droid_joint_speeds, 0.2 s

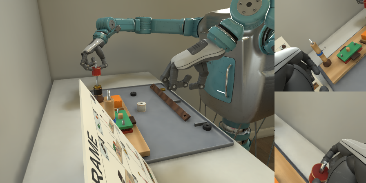R joints 104 36 -88 78 96 -49 28, 652 -103 163, -13 39 -91, 94 34 2, 19, tips 16 23 107, 18 68 108, 6 45 65. L joints 144 79 -118 128 86 -61 47, 469 280 198, -3 -19 -98, -99 15 0, 17, tips 17 -24 106, 17 -70 107, 6 -44 74. Torso joints 212. Base. Camera 708 698 384, -26 -89 -37, -96 28 -1

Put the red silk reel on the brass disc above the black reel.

[-0.12, 0.02, -0.19, 0.03, -0.03, 0.28, -0.02, 0.84, 0.000, 0.000, 0.000, 0.000, 0.000, 0.000, 0.000, 0.000, 0.000, 0.02, 0.01, 0.01, 0.01, 0.01, -0.02, 0.00, 0.81, 0.000, 0.000, 0.000, 0.000, 0.000, 0.000, 0.000, 0.000, 0.000, -0.005, 0.000, 0.000, 0.00]
